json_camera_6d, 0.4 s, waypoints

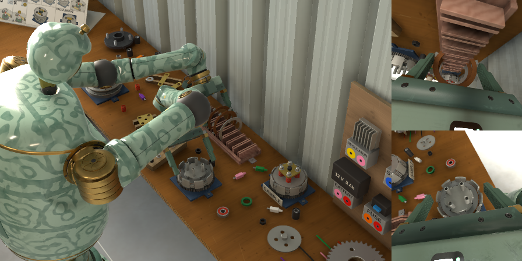R -4 99 1858, 38 92 -13, -89 32 -32, 110. L 70 -45 2044, 40 91 9, 83 -40 40, 92. Base. Camera 1363, -4 -76 -65
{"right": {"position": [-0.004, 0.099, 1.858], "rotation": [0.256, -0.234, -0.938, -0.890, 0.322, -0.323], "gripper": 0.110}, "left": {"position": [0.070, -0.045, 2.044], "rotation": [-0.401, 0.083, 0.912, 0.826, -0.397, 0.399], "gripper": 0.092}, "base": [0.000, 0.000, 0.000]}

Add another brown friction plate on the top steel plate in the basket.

{"right": {"position": [0.004, 0.047, 1.839], "rotation": [0.319, -0.099, -0.943, -0.888, 0.318, -0.334], "gripper": 0.110}, "left": {"position": [0.066, -0.088, 2.003], "rotation": [-0.379, 0.049, 0.924, 0.839, -0.404, 0.366], "gripper": 0.087}, "base": [0.000, 0.000, 0.000]}
